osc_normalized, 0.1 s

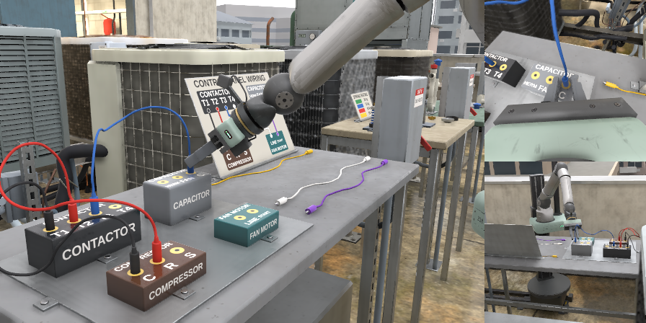R 738 -21 109, 77 -17 -61, -21 -98 0, 23. Base. Camera 641 851 328, 0 -97 -25, -100 0 1

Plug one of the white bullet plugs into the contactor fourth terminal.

[-0.041, 0.007, 0.019, -0.001, 0.043, -0.014, 0.58, 0.000, 0.000, 0.000]
